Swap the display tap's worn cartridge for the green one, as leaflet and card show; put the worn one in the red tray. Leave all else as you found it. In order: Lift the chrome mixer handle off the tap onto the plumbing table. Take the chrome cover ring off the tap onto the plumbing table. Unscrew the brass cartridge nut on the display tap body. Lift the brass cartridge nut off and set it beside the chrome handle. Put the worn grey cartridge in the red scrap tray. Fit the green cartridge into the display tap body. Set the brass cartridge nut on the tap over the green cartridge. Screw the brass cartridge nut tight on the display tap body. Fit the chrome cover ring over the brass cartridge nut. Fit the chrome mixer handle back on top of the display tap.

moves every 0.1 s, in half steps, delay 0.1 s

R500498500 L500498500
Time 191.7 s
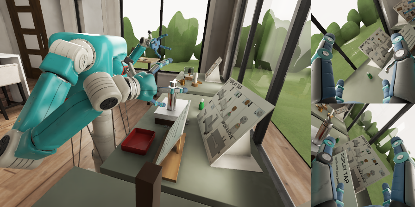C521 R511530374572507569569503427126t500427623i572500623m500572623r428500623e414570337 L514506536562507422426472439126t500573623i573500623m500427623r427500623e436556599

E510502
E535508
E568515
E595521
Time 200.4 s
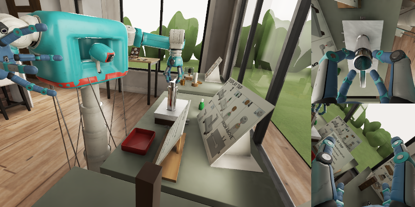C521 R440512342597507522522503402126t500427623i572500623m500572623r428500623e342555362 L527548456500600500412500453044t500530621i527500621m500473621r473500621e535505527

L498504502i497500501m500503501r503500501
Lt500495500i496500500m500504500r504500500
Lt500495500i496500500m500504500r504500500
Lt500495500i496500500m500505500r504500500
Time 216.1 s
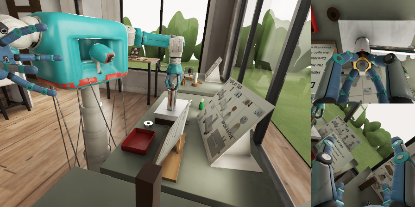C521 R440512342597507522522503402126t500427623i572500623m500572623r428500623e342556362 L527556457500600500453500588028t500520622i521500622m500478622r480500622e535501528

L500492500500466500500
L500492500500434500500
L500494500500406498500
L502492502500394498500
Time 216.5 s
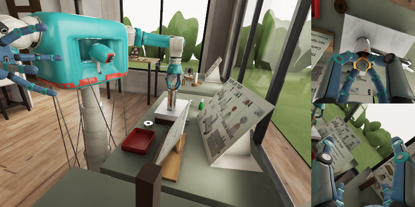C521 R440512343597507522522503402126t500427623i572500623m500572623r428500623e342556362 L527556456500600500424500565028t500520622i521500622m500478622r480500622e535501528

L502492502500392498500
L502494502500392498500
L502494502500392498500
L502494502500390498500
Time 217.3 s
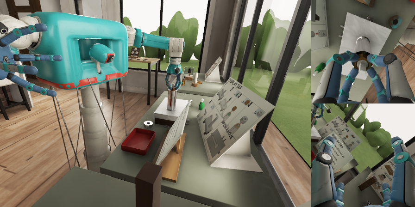C521 R440512342597507522522503402126t500427623i572500623m500572623r428500623e342556362 L527556456500600500440500420028t500520622i521500622m500478622r480500622e535505528

L503494504500390498500
L503494506500392498500
L503494506500392498500
L501494506500390498500
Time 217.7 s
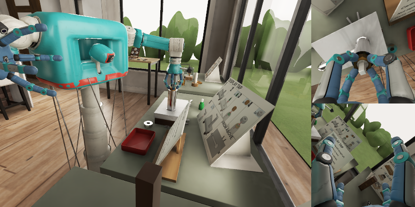C521 R440512342597507522522503402126t500427623i572500623m500572623r428500623e342556362 L527556456500600500518500402028t500520622i521500622m500478622r480500622e534507528

L501494506500392498500
L501494506500392500500
L499494506502392500500
L499494504502392498500
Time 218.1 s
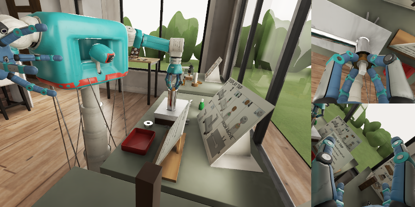C521 R440512342597507522522503402126t500427623i572500623m500572623r428500623e342556362 L527556456500600499584500446028t500520622i521500622m500478622r479500622e534509528

L499494504500392498500
L499494504500392498500
L499494504500392500500e498504500
L499494504500390500500
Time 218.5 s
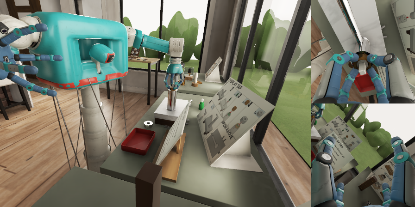C521 R440512342597507522522503402126t500427623i572500623m500572623r428500623e342556362 L527556456500600500597500525028t500520622i521500622m500478622r480500622e534511528

L496494503500396500500
L496494503502418500500
L498494502502446500500
L498494502500472498500
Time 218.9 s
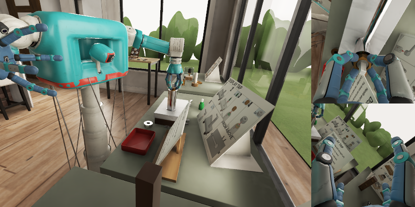C521 R440512342597507522522503402126t500427623i572500623m500572623r428500623e342555362 L527556456500600500559500581028t500520622i521500622m500478622r480500622e533513528

hold
hold
L498498500500500500500
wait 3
L498496500t500472480i459499466m500541468r540499467
L498494500502502500500t500487494i479499490m500521491r520499490
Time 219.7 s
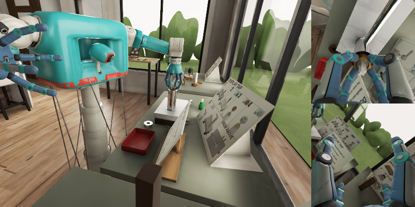C521 R440512343597507522522503402126t500427623i572500623m500572623r428500623e342555362 L527556456500600499553500585028t500520622i521500622m500478622r480500622e533513528

Lt500501500i500500501m500500501r500500501
L498496500500502500500t500502500i501500500m500499500r499500500
L498496500500512500500t500502500i502500500m500498500r498500500
L498498500500528500500t500503499i503500499m500497499r497500499
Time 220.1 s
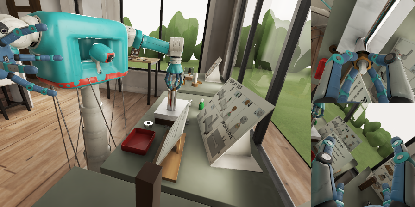C521 R440512343597507522522503402126t500427623i572500623m500572623r428500623e342555362 L527556456500600500555500584033t500523622i523500624m500476623r477500623e533513528

L498498500500562500500t500506500i506500499m500495499r494500499
L498498502500592502500t500507501i506500500m500494500r494500500
L500498502502606502500t500506501i504500500
L500498500502608500500t500502501m500498501
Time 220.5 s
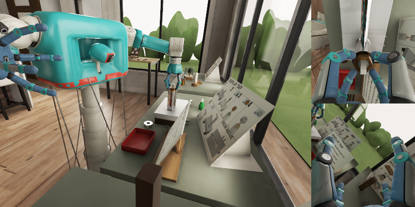C521 R440512343597507522522503402126t500427623i572500623m500572623r428500623e342555362 L527556457500600500590500544044t500529623i528500623m500471623r472500623e533512528

L498498500500608500500
L498496500500610502500
L500496502500610502500m500501500
L500498500500608500500
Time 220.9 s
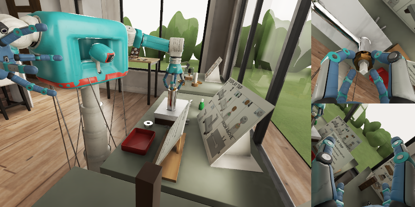C521 R440512343597507522522503402126t500427623i572500623m500572623r428500623e342555362 L527556456500600500593500463047t500530623i529500623m500470624r471500623e534509528

L498498500500608500500
L498498500500608500500
L500498500500608502500
L500496500500610502500
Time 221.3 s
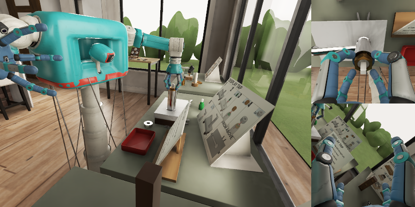C521 R440512343597507522522503402126t500427623i572500623m500572623r428500623e342555362 L527556456500600500536500407046t500530623i529500623m500470624r471500623e534507528

L500498502500610500500
L498498502500608500500
L498496500500608502500
L500498500500608502500
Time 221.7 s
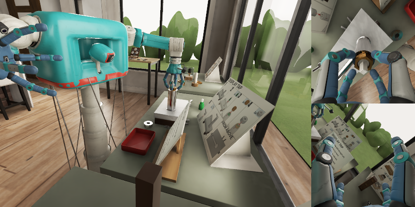C521 R440512343597507522522503402126t500427623i572500623m500572623r428500623e342555362 L527556456500600500455500411046t500530623i529500623m500470624r471500623e535505528

L500498500500608500500
L498498500500610500500
L498498502500610500500
L500498502502610500500
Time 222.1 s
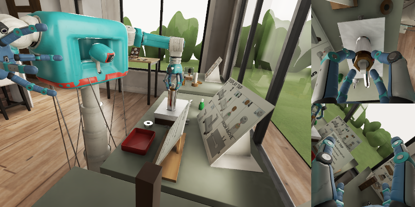C521 R440512343597507522522503402126t500427623i572500623m500572623r428500623e342555362 L527556456500600500404500473046t500530623i529500623m500470624r471500623e535503528

L500496500502608502500
L498496498500608502500
L498498500500610502500
L500498502500604500500t500495500i496500500m500505500r504500500
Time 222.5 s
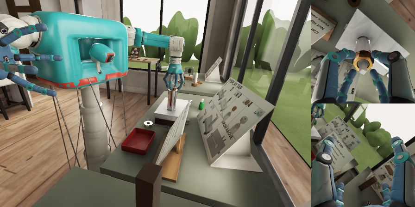C521 R440512342597507522522503402126t500427623i572500623m500572623r428500623e342555362 L527556456500600500415500553046t500530623i529500623m500470624r471500623e535502528

L500498502500578500500t500491500i492500500m500509500r508500500
L498498500500548500500t500490497i487500496m500514495r513500496
L498498500500522500500t500497500i498500500m500503500r502500500
L500496500500504500500t500499500i499500500m500502499r501500500
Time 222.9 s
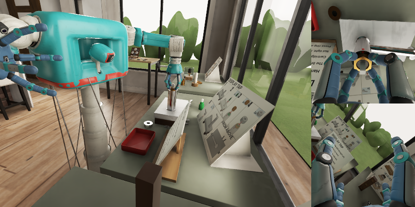C521 R440512343597507522522503402126t500427623i572500623m500572623r428500623e342555362 L527556456500600500451500587032t500522623i523500622m500477623r477500622e535501528

L500496500500486500500t500485494i479500491m500521490r519500491
L500498500500466500500t500472483i463500475m500537474r536500475
L500498500500434498500t500471481i461500471m500539471r538500472
L500496500500406498500t500471481i461500471m500539471r537500472
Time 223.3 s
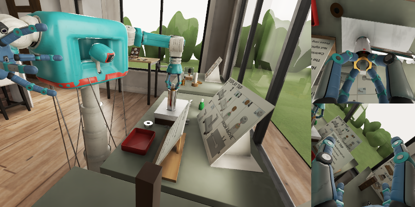C521 R440512343597507522522503402126t500427623i572500623m500572623r428500623e342555362 L527556456500600500436500577028t500521622i522500622m500479622r479500622e535501528

L500496500500394498500t500470479i460500468m500540468r539500469
L500496500500392500500t500469477i458500465m500542465r540500466
L500494500498392498500
L500494500498392498500
